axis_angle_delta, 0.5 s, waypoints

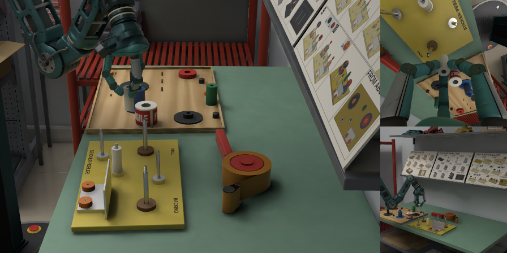R 451 -81 170, 0 1 -100, -78 63 0, 16, tips 0 -16 152, 15 8 152, -14 8 152. Base. Camera 1012 -1202 688, -31 84 -44, 94 35 1

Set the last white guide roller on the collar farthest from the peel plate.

position: -4.0 -6.9 -0.9; rotation: -0.10 0.03 -0.99 3.6; gripper: 0.2; thumb: 0.0 0.9 -0.4; index: -1.2 -0.8 -0.6; middle: 1.2 -0.7 -0.6
base: 0.0 0.0 0.1
